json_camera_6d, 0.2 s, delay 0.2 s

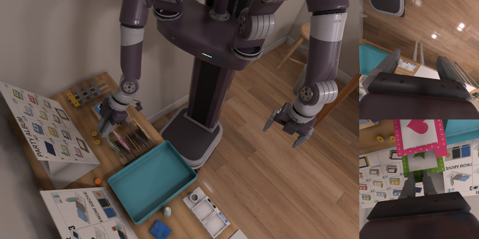R -283 42 861, -54 73 42, 61 68 -40, 23. L 337 52 774, -6 55 84, 82 50 -27, 94. Base. Camera 1765, 6 -55 -83
{"right": {"position": [-0.283, 0.042, 0.861], "rotation": [0.581, -0.041, 0.813, 0.612, 0.680, -0.404], "gripper": 0.023}, "left": {"position": [0.337, 0.052, 0.774], "rotation": [0.565, -0.674, 0.477, 0.823, 0.499, -0.270], "gripper": 0.094}, "base": [0.000, 0.000, 0.000]}

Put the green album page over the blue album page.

{"right": {"position": [-0.326, -0.014, 0.851], "rotation": [0.586, -0.040, 0.809, 0.609, 0.681, -0.407], "gripper": 0.000}, "left": {"position": [0.337, 0.052, 0.774], "rotation": [0.565, -0.673, 0.478, 0.823, 0.498, -0.272], "gripper": 0.094}, "base": [0.000, 0.000, 0.000]}
